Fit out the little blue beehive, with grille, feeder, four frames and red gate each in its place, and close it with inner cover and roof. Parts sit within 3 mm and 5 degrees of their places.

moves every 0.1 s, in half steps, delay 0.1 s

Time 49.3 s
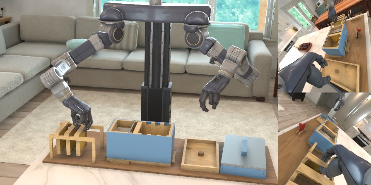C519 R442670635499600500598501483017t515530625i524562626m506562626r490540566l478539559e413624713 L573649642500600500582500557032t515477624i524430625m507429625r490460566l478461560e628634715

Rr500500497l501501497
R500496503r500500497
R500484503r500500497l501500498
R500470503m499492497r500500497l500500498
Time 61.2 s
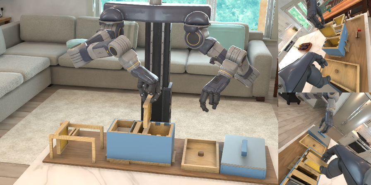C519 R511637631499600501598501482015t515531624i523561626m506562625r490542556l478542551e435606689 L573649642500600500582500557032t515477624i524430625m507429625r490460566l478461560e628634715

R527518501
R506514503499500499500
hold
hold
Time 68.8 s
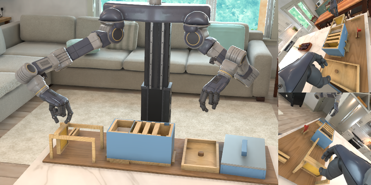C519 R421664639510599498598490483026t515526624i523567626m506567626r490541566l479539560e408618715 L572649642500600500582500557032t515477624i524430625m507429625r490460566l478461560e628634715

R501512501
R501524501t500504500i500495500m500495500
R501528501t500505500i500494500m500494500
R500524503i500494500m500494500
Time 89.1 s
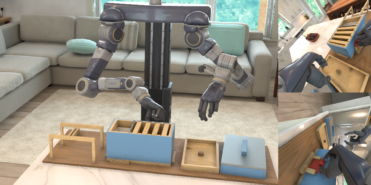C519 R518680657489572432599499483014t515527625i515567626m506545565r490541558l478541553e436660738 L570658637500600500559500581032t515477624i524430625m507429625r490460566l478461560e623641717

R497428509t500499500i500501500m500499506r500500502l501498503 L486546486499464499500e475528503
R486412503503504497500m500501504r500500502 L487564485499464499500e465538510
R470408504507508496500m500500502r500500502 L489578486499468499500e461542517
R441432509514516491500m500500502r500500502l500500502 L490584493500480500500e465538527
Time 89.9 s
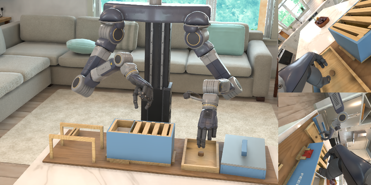C519 R501656662486582445594494467017t515525625i515569626m506544574r490541564l479538559e431656734 L566686633500600499526501597032t515477624i524430625m507429625r490460566l478461560e611654724

R401488509525528486500
R401488509525528486500
R402488511524526487500
R401488512524526487500
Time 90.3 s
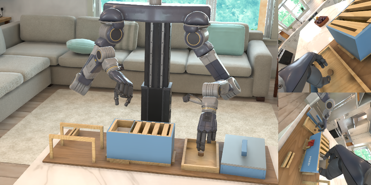C519 R479653665487592464585491447017t515525625i515569626m506544574r490541566l478539560e427656742 L566688633500600499526501597032t515477624i524430625m507429625r490460566l478461560e610655725

R401488512524526487500e469482514
R401488512523526486500e468478513
R402488511523526486500e468478510
R410488509521524487500
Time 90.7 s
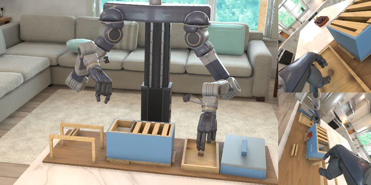C519 R458651668492598483572494431017t515525625i515569626m506544574r490541566l478539560e421653746 L566688633500600499526501596032t515477624i524430625m507429625r490460566l478461560e611655725

R421490509520522489500
R441494509516516493500 L501500501
R460496506510510496500
R480496503
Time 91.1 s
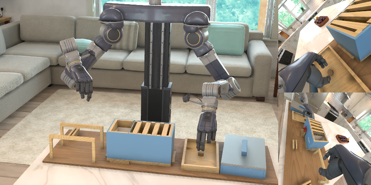C519 R441649670499600498560498420017t515525625i515569626m506544574r490541566l478539560e416649747 L565688633500600499526501596032t515477624i524430625m507429625r490460566l478461560e611655725

hold
R503500503500500500500
hold
L499500501
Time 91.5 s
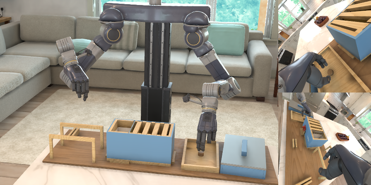C519 R438649670500600500558499418017t515525625i515569626m506544574r490541566l478539560e415649747 L566688633500600499526501596032t515477624i524430625m507429625r490460566l478461560e611655725

L499512501
L499524501
L500530503
L500530503
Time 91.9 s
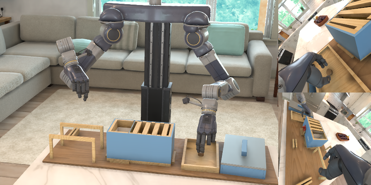C519 R439649670500600500558499418017t515525625i515569626m506544574r490541566l478539560e415649747 L565691632500600499526501596032t515477624i524430625m507429625r490460566l478461560e610655726

L501518501
hold
hold
Lt500496500i500503500m500504500
Lt500492500i500508500m500508500
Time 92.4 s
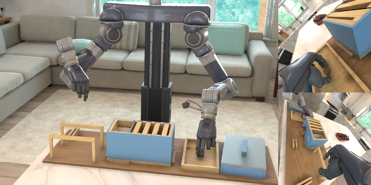C519 R439649670500600500558499418017t515525625i515569626m506544574r490541566l478539560e415649747 L565695633500600499526501597032t515477624i524430625m507429625r490460566l478461560e608657727

Lt501489498i499505499m499504499r500499499l501500499
Lt500499500i500502500m500502500r500499500
Lm500504500
Li500499501m500503501r500500501
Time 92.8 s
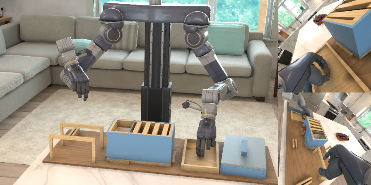C519 R439649670500600500558499418017t515525625i515569626m506544574r490541566l478539560e415649747 L565695633500600499526501597020t516469624i523435625m506435624r490460565l479461559e608657727

Lt499500500i500501500m499500500
L500500503501500499500t501483495i499509498m499506497r500500498l500500499
Lt503474491i498514496m499511495r500500497l500500497
Lt502479493i499510497m500510496r500500497
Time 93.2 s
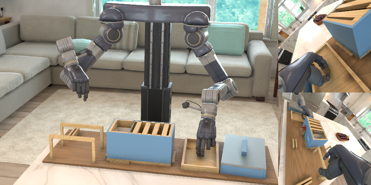C519 R439649670500600500558499418017t515525625i515569626m506544574r490541566l478539560e415649747 L565695633500600499526500596017t515469624i524436625m506437625r490460566l479461559e608656727

L501498501t503477492i498512496m500511496r500500497l501499497
Lt503475490i498513495m500512495r500500497
Lr500500497l501499498
Lt503477491i498512496m500511495r500500497l500500498
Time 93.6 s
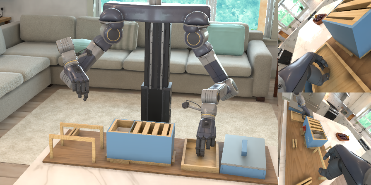C519 R439649670500600500558499418017t515525625i515569626m506544574r490541566l478539560e415649747 L565695633501600500526500597015t515468624i524437625m506438625r490460561l479460555e608656726

Lt502478491m500510495l500500498
Lt502479492i498511496r500499497l500500498
Ll500499498
L500496503t502480493m500510496
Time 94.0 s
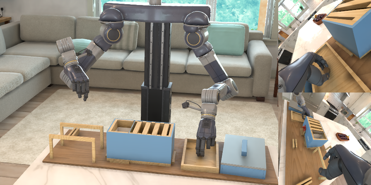C519 R439649670500600500558499418017t515525625i515569626m506544574r490541566l478539560e415649747 L565695633501600500526500597015t515467624i524437625m506438624r490459558l479460552e608656726

L500484503
L501468501t502479492r500499499l500499499
L501448501
L500428503t502477491i498512496m499511495r499498499e522478472
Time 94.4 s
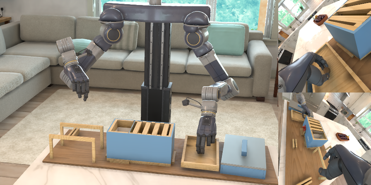C519 R439649670500600500558499418017t515525625i515569626m506544574r490541566l478539560e415649747 L565691632501600500526500597015t515468624i524437625m506438625r490458556l478458551e609656726

L499408501t503476491i498513496m499512495e529468462
L499396501e531462452
L496392501500502500500e529458445
L490396501500508500500e526454442
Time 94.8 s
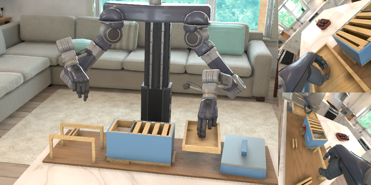C519 R439649670500600500558499418017t515525625i515569626m506544574r490541566l478539560e416649747 L565671632501600499526500596015t515467624i524437625m506438625r490457556l478458551e614650718

L475420503500520500500t502478492m500511495e518458448
L458452503500532500500e508466455
L449478503500536500500e500478463
L448492502500536500500t502479492i498511496m500510495e494484469
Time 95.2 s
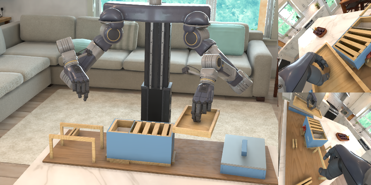C519 R439649670500600500558499418017t515525625i515569626m506544574r490541566l478539560e415649747 L558656633501600499543500590015t515468624i524437625m506438625r490457556l478458551e618641707

L449498503500538500500e493488470
L449498503500538500500e488490469
L449498503500536500500e488488469
L449498503499536501500e487486468
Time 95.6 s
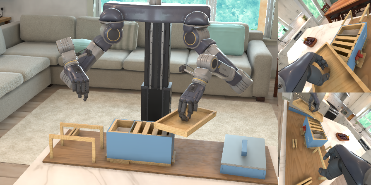C519 R439649670500600500558499418017t515525625i515569626m506544574r490541566l478539560e415649747 L547656633501600500566500575015t515468624i524437625m507438625r490457556l478458551e617638700

L451498502499538501500
L451498502500538500500
L449498503500536500500
L449498503501536501500
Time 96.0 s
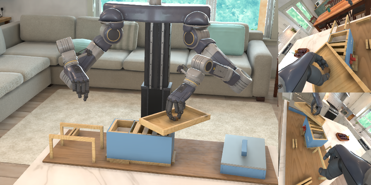C519 R439649670500600500558499418017t515525625i515569626m506544574r490541566l478539560e415649747 L536656633501600499585500553015t515468624i524437625m507438625r490457556l478458551e613635693

L449498503501536501500
R500498503 L449498503499538501500
L449498503499538501500
L451498502500536500500e464478462
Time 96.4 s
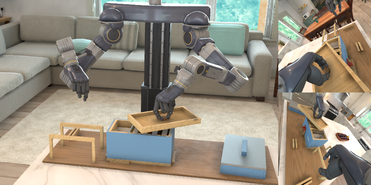C519 R438649670500600500558499418017t515525625i515569626m506544574r490541566l478539560e415649747 L524656633500600499596500527015t515468624i524437625m507438625r490457556l478458551e607632685

L451498502500536500500e462476462
L451498505500536500500e457480464
L451498505499536501500e450482465
L451498502499536501500e447482468
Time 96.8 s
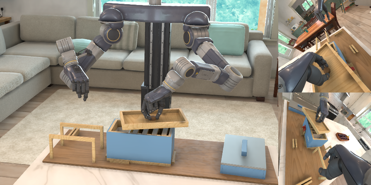C519 R438649670500600500558499418017t515525625i515569626m506544574r490541566l478539560e415649747 L513657633500600500600500500015t515468624i524437625m507438625r490457556l478458551e598628677

L455500503500534500500e447482471
L460506503500530500500e453484476
L475514503500520500500
L489522503500510500500
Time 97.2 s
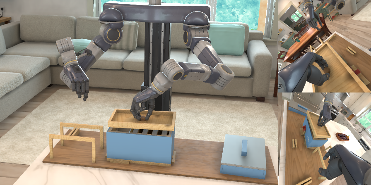C519 R438649670500600500558499418017t515525625i515569626m506544574r490541566l478539560e415649747 L503658633500600500597500476015t515468624i524437625m507438625r490457556l478458551e588624671

L500516503
hold
L503498503
hold
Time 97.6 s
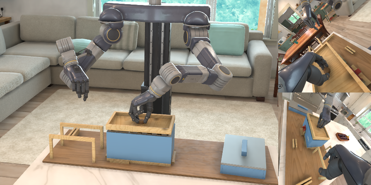C519 R438649670500600500558499418017t515525625i515569626m506544574r490541566l478539560e415649747 L503661633500600500596500474015t515468624i524437625m507438625r490457556l478458551e585625671

L501498501
L503504500497498503500t503478491m499511495
L506510500496496504500
L507510501
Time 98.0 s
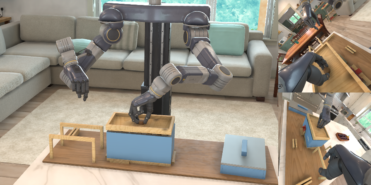C519 R438649670501600500558499418017t515525625i515569626m506544574r490541566l478539560e415649747 L503662633499600498597501475015t515467624i524437625m506438625r490457556l478458551e586626671

L504506501
L501504501t502477491i498513496m499512495
L501504501
hold
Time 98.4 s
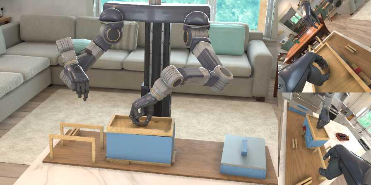C519 R438649670500600500558499418017t515525625i515569626m506544574r490541566l478539560e415649747 L503663633498600498597501475014t516467623i524436625m505439625r490457556l478458551e587627672

hold
L501496501
L501494501
L501494501500504500500
L503496503500506500500t502479492m501510496
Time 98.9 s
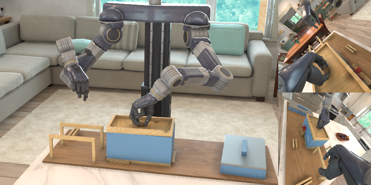C519 R438649670500600500558499418017t515525625i515569626m506544574r490541566l478539560e415649747 L503663633498600498597501476014t516467623i524436625m505439625r490457556l478458551e587627672

L501498504
L501500504
L501502504
L501502501
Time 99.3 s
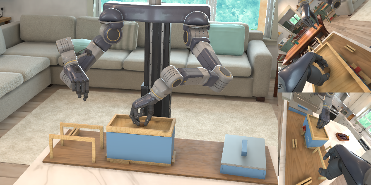C519 R438649670500600500558499418017t515525625i515569626m506544574r490541566l478539560e415649747 L503663633498600498596501473014t516467623i524436625m506439625r490457556l478458551e586627672

L501502501t501480493i497512496m500509495
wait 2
L501498501
L501494501t501478492i498513496m499510496
L501494501500498500500t502477491m499511495
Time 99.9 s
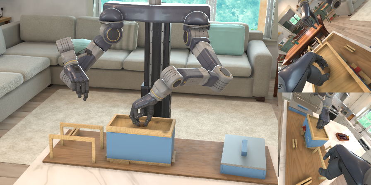C519 R438649670500600500558499418017t515525625i515569626m506544574r490541566l478539560e415649747 L503664633498600498596501473015t515468624i524437625m506439624r490457556l478458551e586627672

L503494503500494500500
L503498503
L501500504
L500502503t502479492
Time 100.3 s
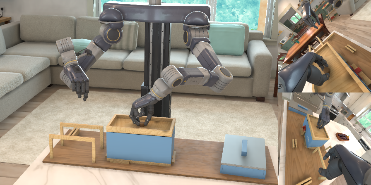C519 R438649670500600500558499418017t515525625i515569626m506544574r490541566l478539560e415649747 L503663633498600498597501476014t515467623i524437625m505439624r490457556l478458551e587627672

L501502501
hold
Lm500510496
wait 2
L503502503t501489497i499506498m500505498
Lt501500500i500501500m500500499
L501500501t500501500i500499500m500498500
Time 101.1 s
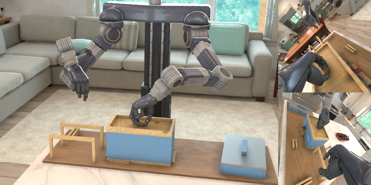C519 R438649670500600500558499418017t515525625i515569626m506544574r490541566l478539560e415649747 L503664633498600498597501476015t515467624i524437625m505439624r490457556l478458551e586628672

Lt500502500i500497500m500497500
Lt500503500i500496500m500496501
Lt500505500i500495500m500495500r500501502l500501501
Lt500505500i499497500m501496500r501503503l501503503
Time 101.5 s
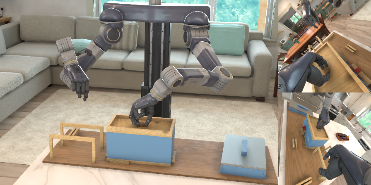C519 R438649670501600500558499418017t515525625i515569626m506544574r490541566l478539560e415649747 L503664633498600498597501476021t515470624i525433625m505435625r490457556l478458551e586628672

Lm501497500r500501505l500501504
Lr500501504l500501503
Ll501501506
L503496503t500501501r500500502
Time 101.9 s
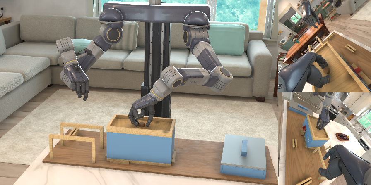C519 R438649670500600500558499418017t515525625i515569626m506544574r490541566l478539560e415649747 L503664633498600498597501476029t515475624i524430625m506431625r490459561l478460554e586628672

L503492503r500500502
L501486501r500500502
L500482503r500500502
L500472503r500500502
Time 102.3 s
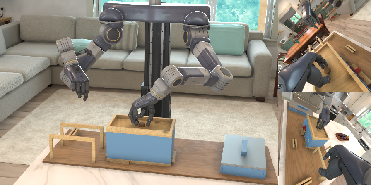C519 R438649670500600500558499418017t515525625i515569626m506544574r490541566l478539560e415649747 L503662633498600498597501476030t515476625i524430625m506431625r490459563l479461559e586627672

L501462501r500500502
L516460501497500500500t500502500i500498500m500498501e513478493
L540466503
L569478501496500501500i500499500
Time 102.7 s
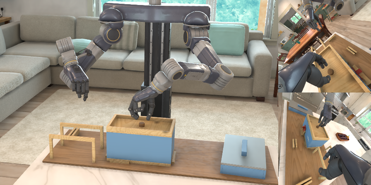C519 R438649670501600500558499418017t515525625i515569626m506544574r490541566l478539560e415649747 L504655633498600497597501476031t515476625i524430625m506430625r490460566l479461559e588624671

L595490498494500503500m500499500
L607498496493500501500e564510535
L610500496494502500500e563506536
L609500498494502500500e555506538
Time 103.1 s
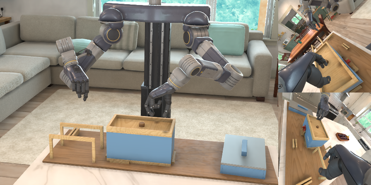C519 R438649670501600500558499418017t515525625i515569626m506544574r490541566l478539560e415649747 L523653631497600493597501476034t514478625i524429625m506429626r490460566l479461559e600625677

L607498496494500500500e551508539
L607498496494500500500e547504538
L607500496496502501500e541502538
L607498496496502501500e538498538
